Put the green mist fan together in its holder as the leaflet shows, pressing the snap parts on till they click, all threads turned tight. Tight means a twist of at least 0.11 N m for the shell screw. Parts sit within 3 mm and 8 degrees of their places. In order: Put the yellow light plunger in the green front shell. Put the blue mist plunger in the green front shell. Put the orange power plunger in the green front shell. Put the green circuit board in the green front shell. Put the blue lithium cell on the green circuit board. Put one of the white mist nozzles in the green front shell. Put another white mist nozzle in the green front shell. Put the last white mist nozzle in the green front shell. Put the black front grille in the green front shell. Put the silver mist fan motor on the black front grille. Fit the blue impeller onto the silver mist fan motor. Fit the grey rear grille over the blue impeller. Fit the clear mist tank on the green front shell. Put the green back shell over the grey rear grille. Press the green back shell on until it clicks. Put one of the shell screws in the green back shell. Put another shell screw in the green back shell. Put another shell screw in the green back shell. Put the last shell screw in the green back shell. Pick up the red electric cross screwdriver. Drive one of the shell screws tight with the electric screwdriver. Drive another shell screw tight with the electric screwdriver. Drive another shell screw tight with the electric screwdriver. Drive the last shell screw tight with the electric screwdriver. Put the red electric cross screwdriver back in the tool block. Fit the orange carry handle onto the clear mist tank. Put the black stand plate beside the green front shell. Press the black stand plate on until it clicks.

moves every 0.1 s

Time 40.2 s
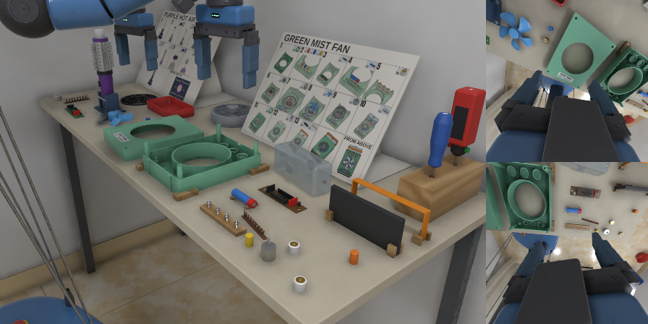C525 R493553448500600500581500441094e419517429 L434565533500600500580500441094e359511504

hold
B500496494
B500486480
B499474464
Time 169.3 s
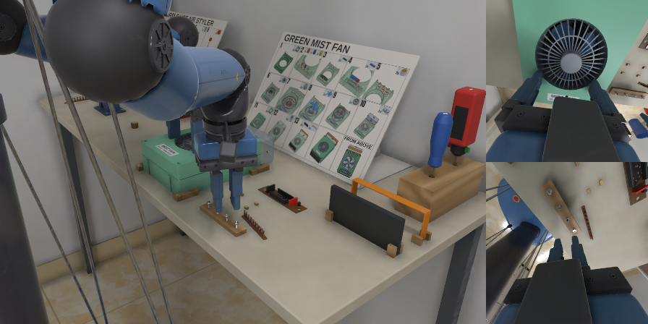C525 R494599416500600500596500527020e474516342 L469595477500600500561500421094e403525434

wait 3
L500507499
L500511499
L500512500
L500512500
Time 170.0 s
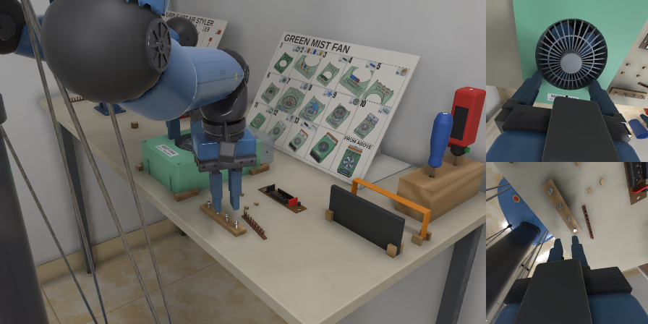C525 R494599416500600500596500527020e474516342 L469595477500600500561500421094e403524435

hold
hold
L500507500
L500503500
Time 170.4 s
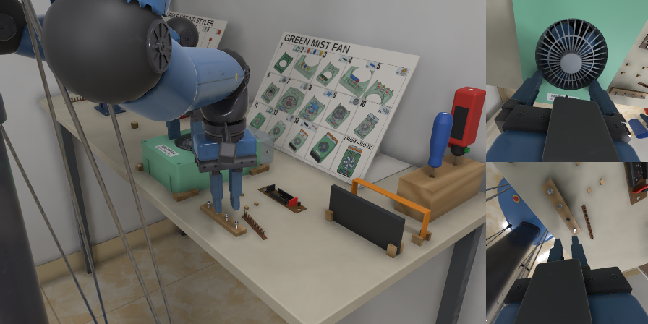C525 R494599416500600500596500527020e474516342 L469595477500600500561500421094e403525434

L500502500
hold
hold
R496500509500501500500 L500496500
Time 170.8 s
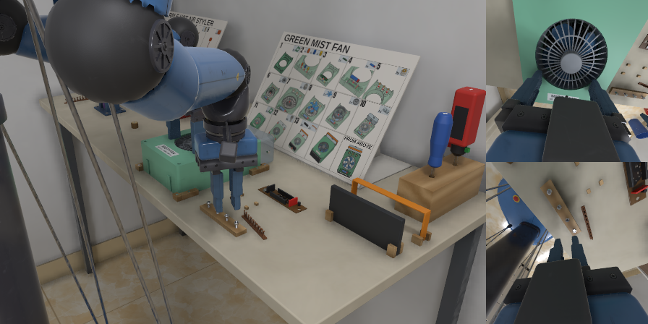C525 R494599416500600500596500527020e474517342 L469595477500600500561500421094e403525434

R492501519500502500500 L499491499
R488502528500504500500 L493487499
R484503533500507500500 L484486499
R484506531500507500500 L472485497
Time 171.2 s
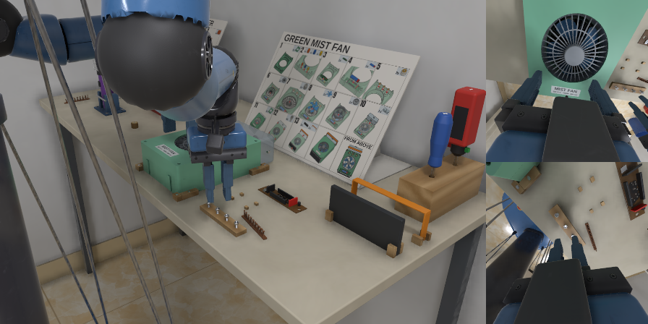C525 R489600427500600500598500520020e483521350 L466590476500600500561500421094e399526432

R487508525500506500500 L461484495
R491510517500504500500 L455484495
R495510510 L453484495
R498506505501501501500 L452485495
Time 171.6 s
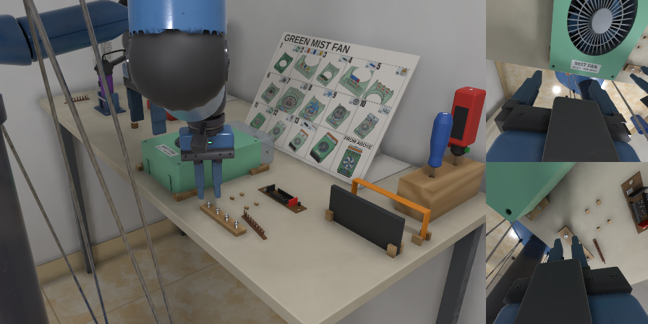C525 R485605436501600500599499514020e486524359 L447583474501600500561499421094e386527423

L452486495
R500500499500500500500 L452488494
R500500499 L451489494
L450490495
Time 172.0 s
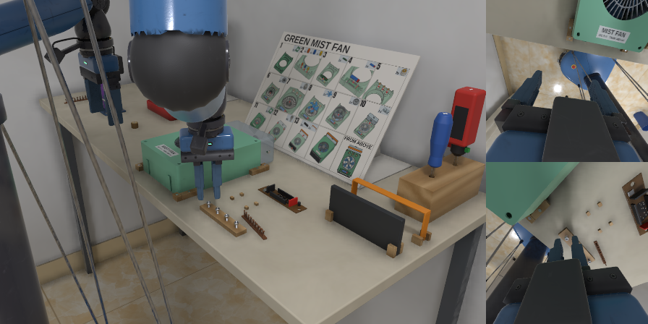C525 R485605436500600500599500514020e486524359 L426577472501600500561499421094e375526410

L450491495
L453493495
L457494496
L467499497
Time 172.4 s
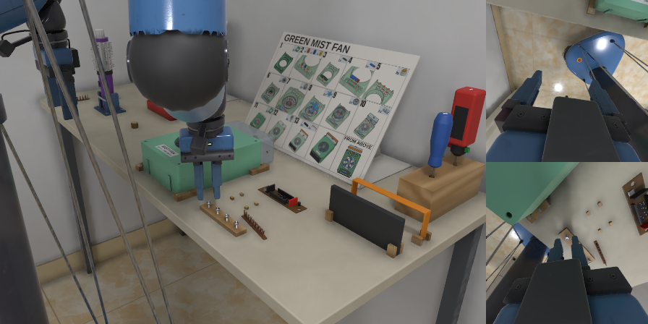C525 R485605436500600500599500514020e486524359 L405574470501600500561499421094e374523397

L479503498
L490503499
hold
hold
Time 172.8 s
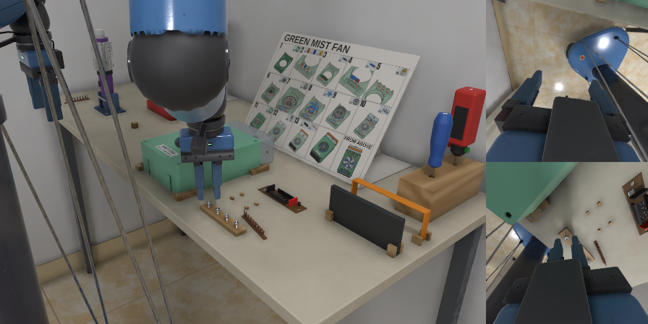C525 R485605436500600500599500514020e486524359 L400574469500600500561500421094e376522393

hold
R499508501
R499515502500501500500
R500512502
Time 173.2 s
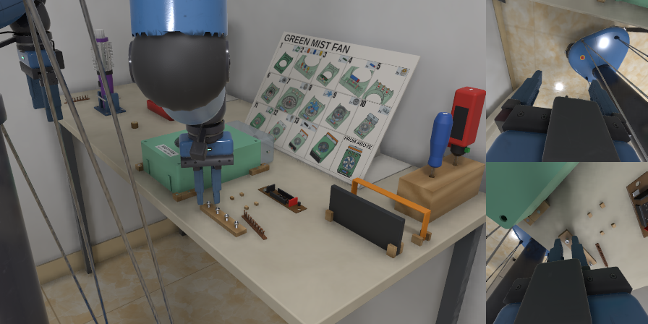C525 R484609436500600500599500513020e486524360 L400574469500600500561500421094e376522393

R500505501
hold
R500500500
R500500500500500500480
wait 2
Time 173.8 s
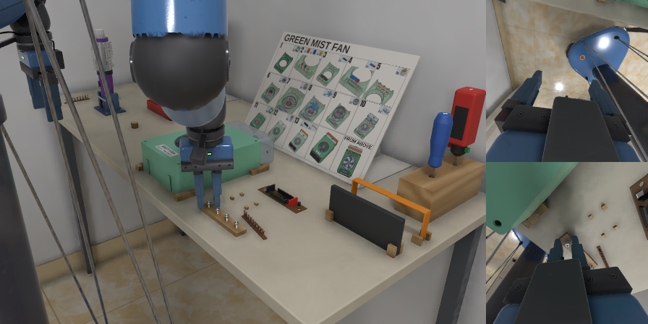C525 R484610436500600500599500513020e486524361 L400574469500600500561500421094e376522393

hold
hold
hold
R500498500
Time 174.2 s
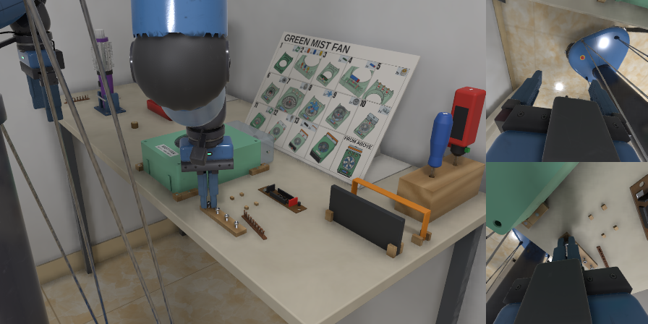C525 R484610436500600500599500513008e486524361 L400574469500600500561500421094e376522393

R500489500
R499478500
R496472504
R491470509
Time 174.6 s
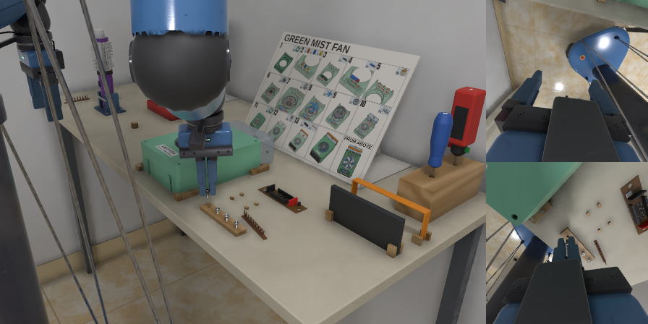C525 R484602437500600501599500513008e486524359 L400574469500600500561500421094e376522393

R483470517
R476472525
R474478527
R476486525
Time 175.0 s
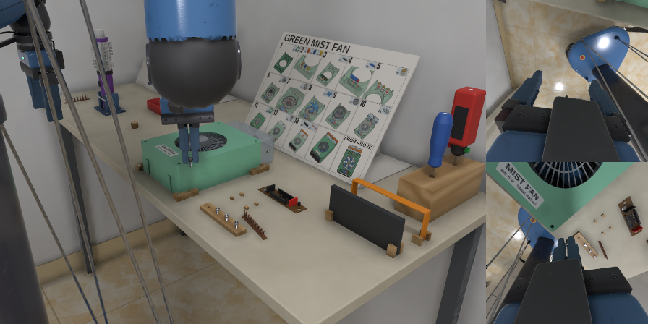C525 R474590447501600500599499513008e488526368 L400574469500600500561500421094e376522393

R482497518 L499500500
R489503511
R495503505
hold
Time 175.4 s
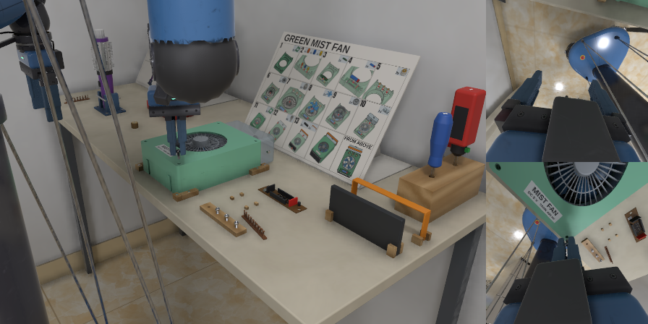C525 R469589452500600500599500513008e488527375 L399575469500600500561500421094e376522393

hold
hold
R500502501
R500504501501499501500
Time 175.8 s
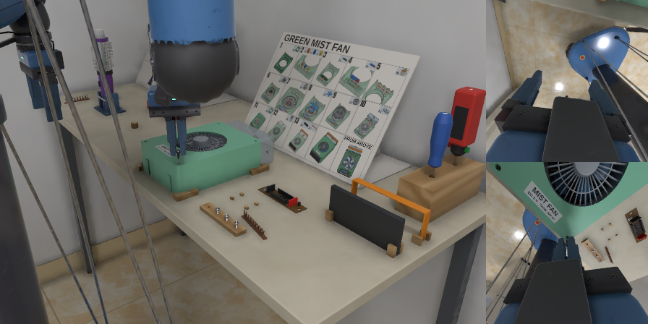C525 R469590452500600500599500513008e488527375 L399575469500600500561500421094e376522393

R500505500
R500505499
R500506500
R500507500
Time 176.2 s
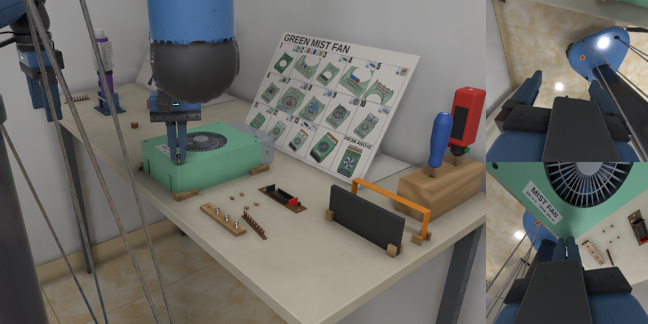C525 R469592452499600501599501514008e488527374 L399575469500600500561500421094e376522393

R500508500
R500508500
R500505500
hold
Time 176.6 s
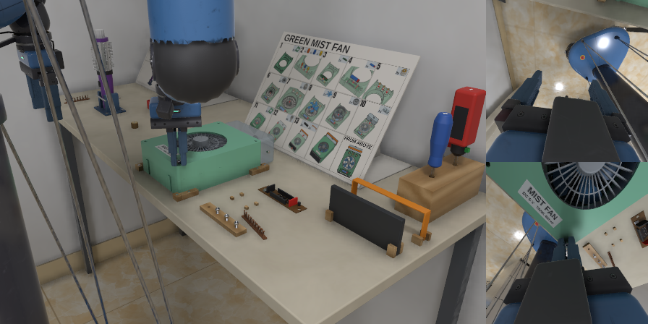C525 R469595452499600501599501514008e488527375 L399575469500600500561500421094e376522393

hold
R500501500500500500510
hold
hold
hold
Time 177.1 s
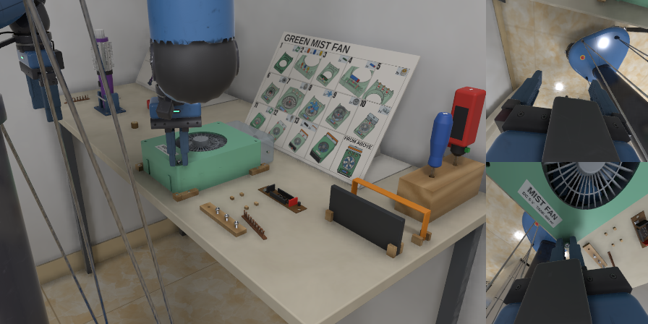C525 R469595452499600501599501514017e488527375 L399575469500600500561500421094e376522393

hold
hold
R500496500
R500488500
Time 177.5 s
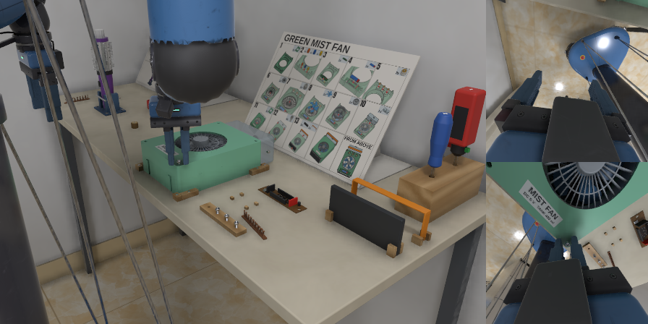C525 R469594453499600501599501514018e488527375 L399575469500600500561500421094e376522393

R502484498
R504485494
R509489487
R515495479
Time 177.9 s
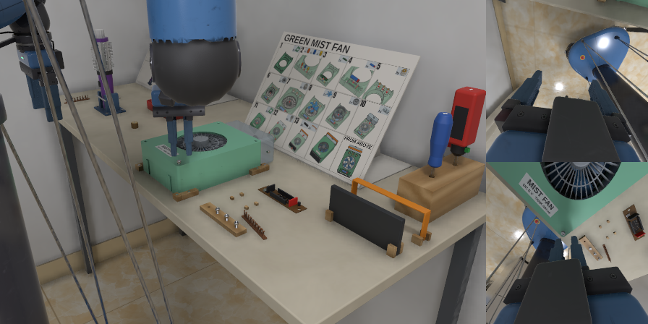C525 R472588449499600501599501514018e488526371 L399575469500600500561500421094e376522393

R522502474499500500503
R529510470
R530519469
R527528473500500499500
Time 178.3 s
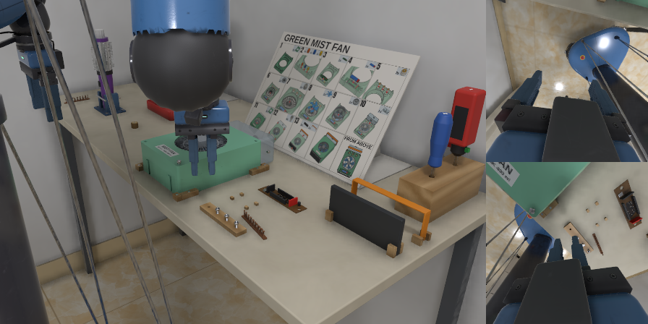C525 R484594435499600500599501514021e487523358 L399574469500600500561500421094e376522393

R521531479
R513528487
R507520494
R503509498
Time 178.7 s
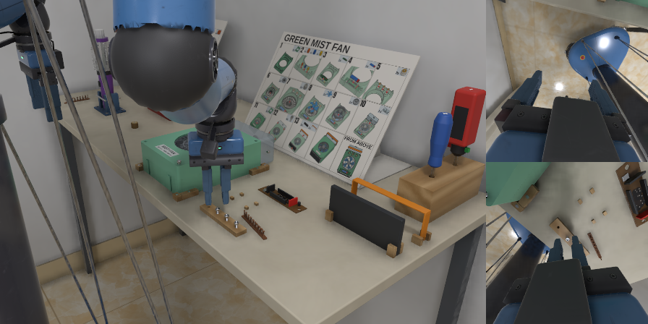C525 R489605430499600500599501514021e483522354 L399575469500600500561500421094e376522393

hold
hold
R500508500
R500515500499501499500
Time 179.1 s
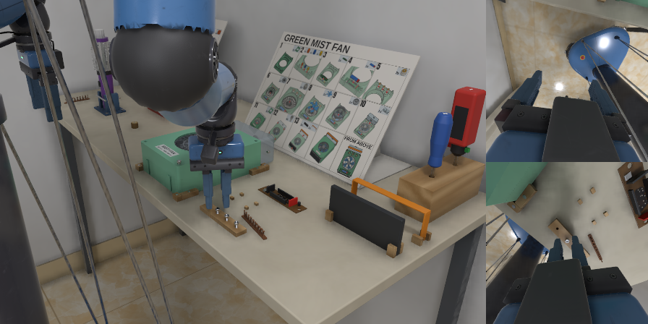C525 R489608430500600500599500513021e483522355 L399575469500600500561500421094e376522393

R500511500
R500505500
hold
R500500500
R500500500500500500479
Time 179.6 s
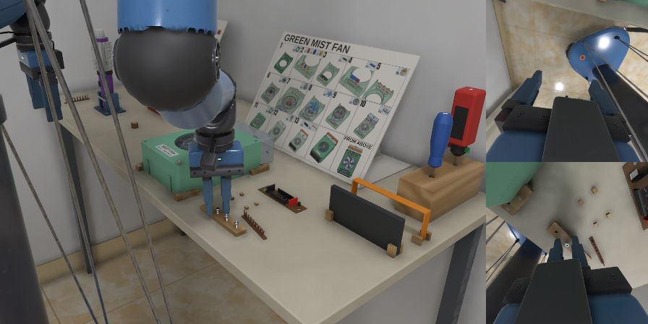C525 R489610430500600499599500513021e484523356 L399575469500600500561500421094e376522393

hold
hold
hold
hold
hold
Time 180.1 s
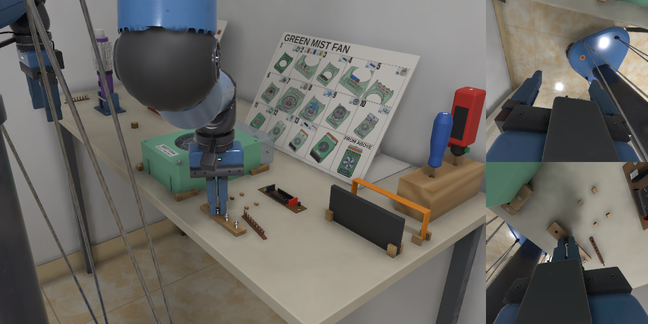C525 R489610430500600499599500513008e484523356 L399575469500600500561500421094e376522393

R500497500
R500488500
R499479501
R496477506
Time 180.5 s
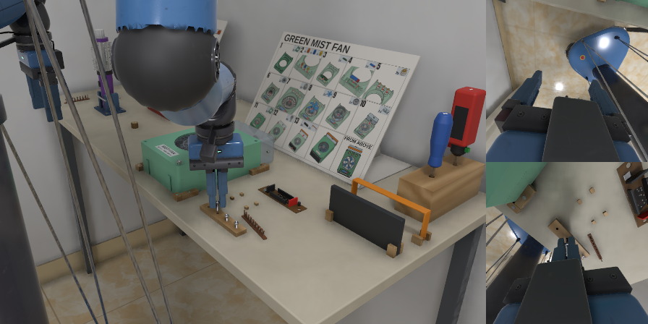C525 R489605431500600499599500513008e484522355 L399575469500600500561500421094e376522393

R492478513
R487476523500498501500
R482474531500497501500
R478474535500496500500
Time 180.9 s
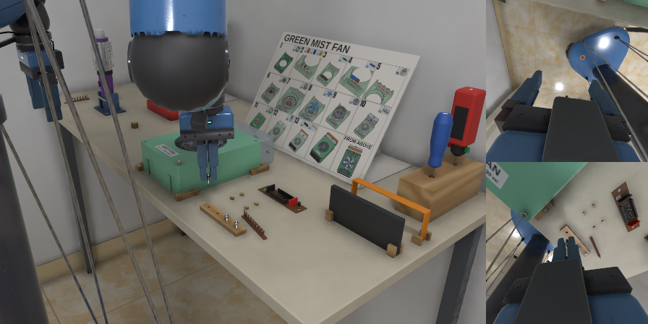C525 R483594440500600500599500515008e486524361 L399574469500600500561500421094e376522393

R476476536500494500500
R473480536500494501500
R470485536500494501500
R467493535500494500500
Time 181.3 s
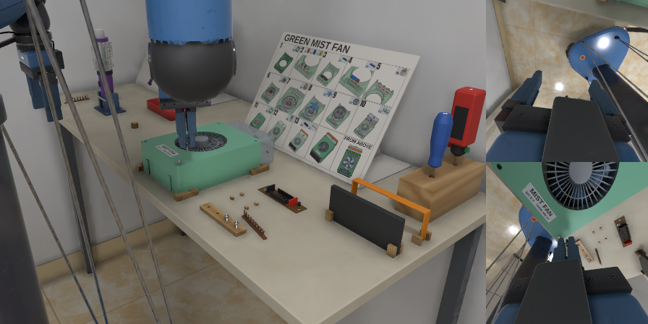C525 R471585456500600500597500524008e487527378 L399575469500600500561500421094e376522393

R465500534500495500500
R464503535500495501500
R465504535500494501500
R468505534500494500500
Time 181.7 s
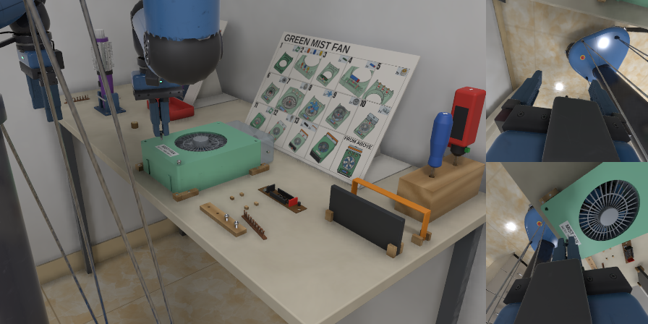C525 R456586471500600499595500532008e481526396 L399575469500600500561500421094e376522393

R472505531501495500500
R480506523501497501500
R488507514500498501500
R495505506
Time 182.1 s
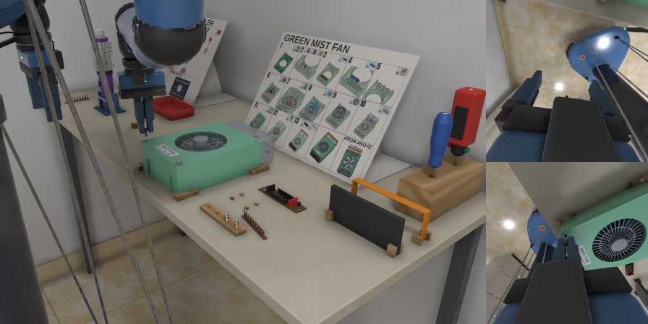C525 R446589482500600499593500537008e476523409 L399575469500600500561500421094e376522393

R499501501
hold
hold
R500502499500499499500
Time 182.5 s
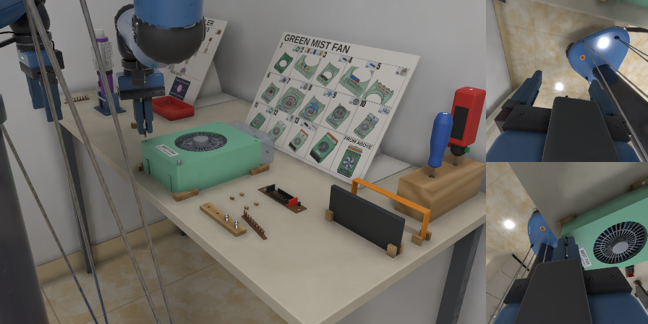C525 R446590482500600499593500538008e475523409 L399575469500600500561500421094e376522393

R500503498499499498500
R500503499
R500503500
R500505500
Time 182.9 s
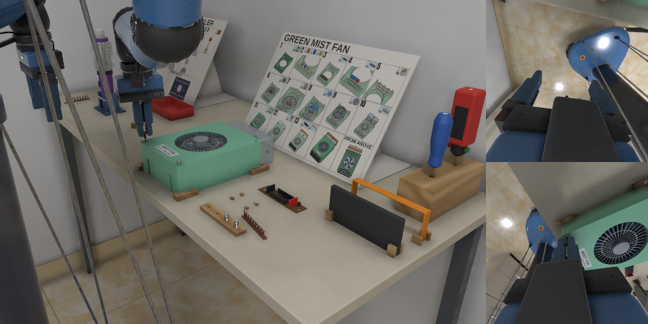C525 R446591482502600498592499539008e475523409 L399575469500600500561500421094e376522393

R500507500
R500508500
R500508500
R500505499
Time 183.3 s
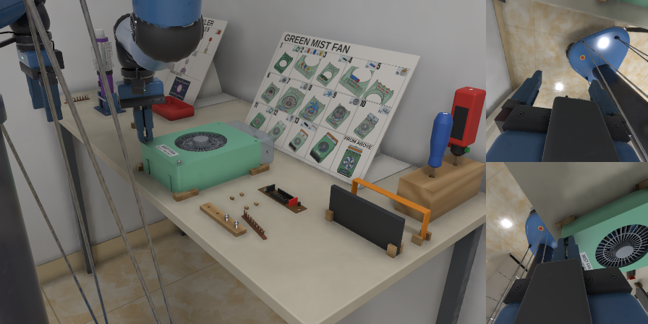C525 R446595482502600498592499538008e475523410 L399575469500600500561500421094e376522393

hold
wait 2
R500499499500500500510
hold
hold
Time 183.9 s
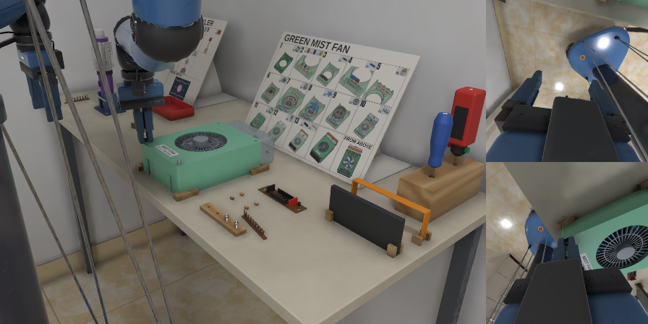C525 R446595482502600498592499538012e475523410 L399575469500600500561500421094e376522393

hold
hold
hold
R500496501
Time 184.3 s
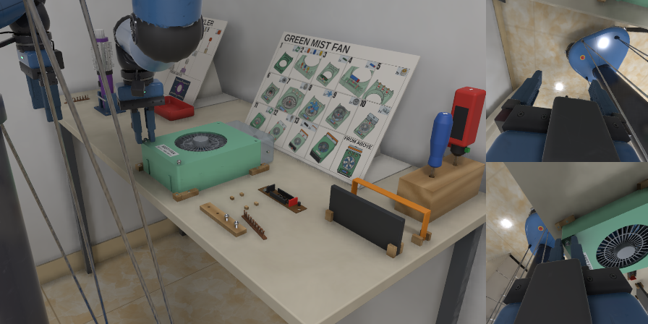C525 R446595482502600498592499539018e475523410 L399575469500600500561500421094e376522393

R500489501
R503485497
R507484491500501500500
R514485483500503500500
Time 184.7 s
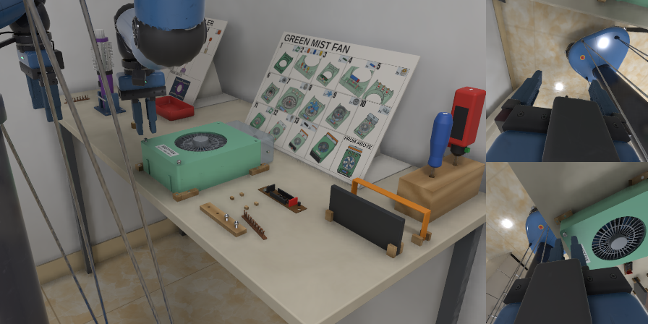C525 R448588479502600499593499537018e476524407 L399575469500600500561500421094e376522393

R523487472500504500500
R530491463500504501503
R534495459500505501500
R535500457500505500500
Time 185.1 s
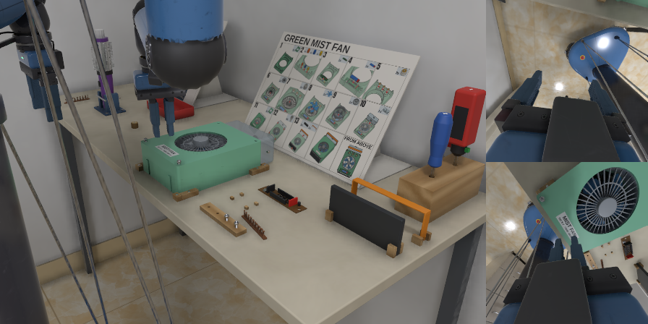C525 R462585463500600499595500531020e484527390 L399575469500600500561500421094e376522393

R535505457500505500500
R534508458500505500500
R534511460500505499500
R533515460500505499500
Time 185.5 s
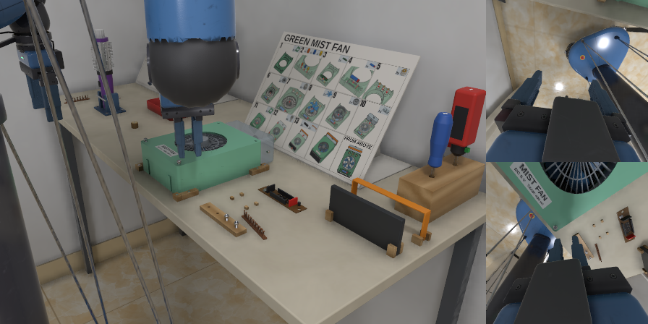C525 R477589445500600499597500523021e488526369 L399575469500600500561500421094e376522393

R532518460500505500500
R531521462500505500500
R530525464501505500500
R524526471501504499500
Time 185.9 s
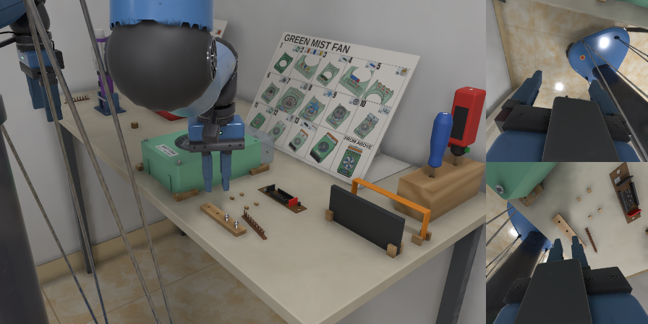C525 R490599428499600500599501516021e483522352 L399575469500600500561500421094e376522393

R516524480500503499500
R509517490
R504507497
R501501500
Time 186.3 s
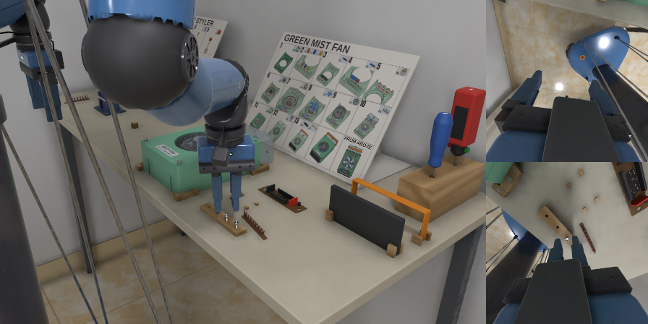C525 R494605424500600500599500514021e479521350 L399575469500600500561500421094e376522393

hold
R500500500
R500504500500501500500
R500512500
R500514500
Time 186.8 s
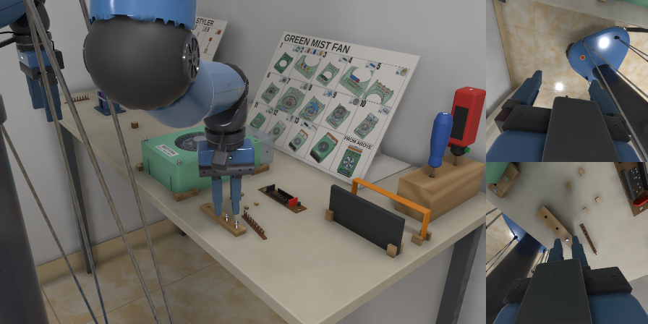C525 R494607424500600500599500513021e479521351 L399575469500600500561500421094e376522393

R500509500
hold
R500501500
R500500500500500500479
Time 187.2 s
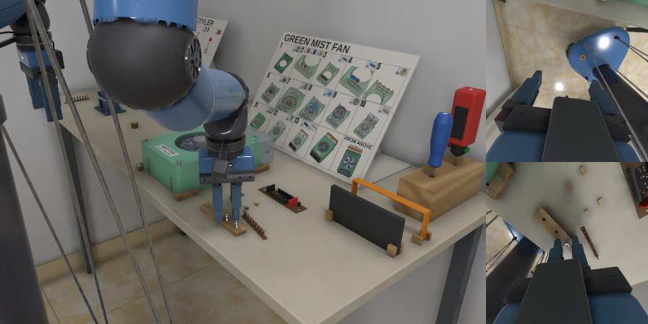C525 R494610424500600500599500513021e479521352 L399575469500600500561500421094e376522393

hold
hold
hold
hold
hold
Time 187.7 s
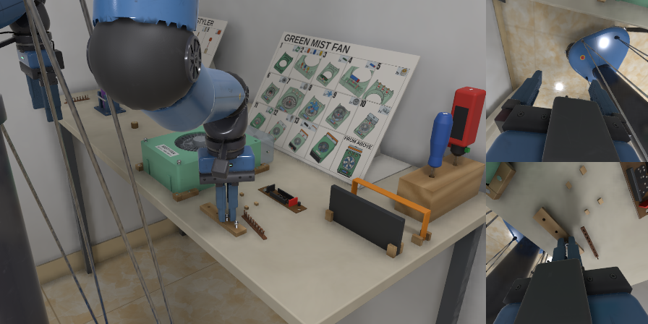C525 R494610425500600500599500513008e479521352 L399575469500600500561500421094e376522393

R500498500
R500489500
R500479501
R499478507
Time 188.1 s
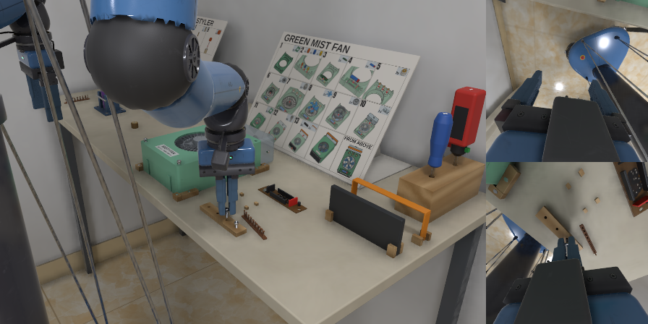C525 R494605425500600500599500513008e479521350 L399575469500600500561500421094e376522393

R498481516500501500500
R497480531500503500500
R497478542500504500500
R496477548500504500500
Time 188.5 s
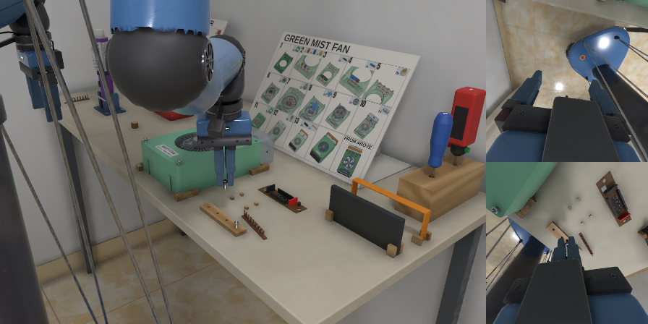C525 R493596437500600500600500509008e482524359 L399574469500600500561500421094e376522393

R496478550500504500500
R496480550500504500500
R495482551500505501500
R495486552500505501500
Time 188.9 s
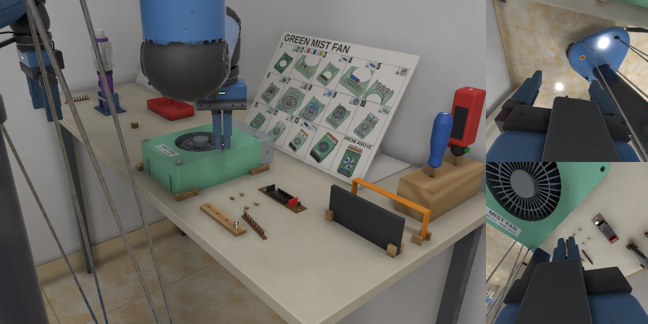C525 R491587460500600500600500502008e485527380 L399575469500600500561500421094e376522393

R496491553500504500500
R496496554500504500500
R495499555501505500500
R495501554501505500500
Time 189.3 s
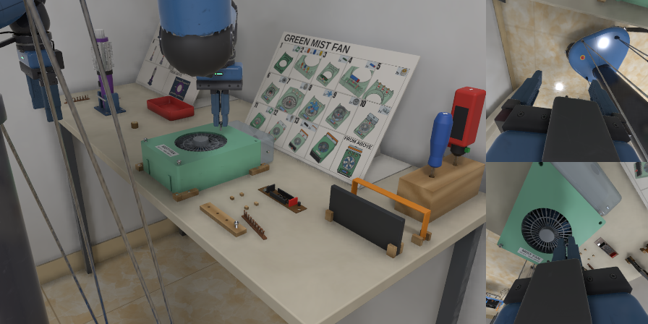C525 R489585484500600500600500495008e486525404 L399575469500600500561500421094e376522393

R495503553501504500500
R496504551501504500500
R496505548501504500500
R497507536500503500500
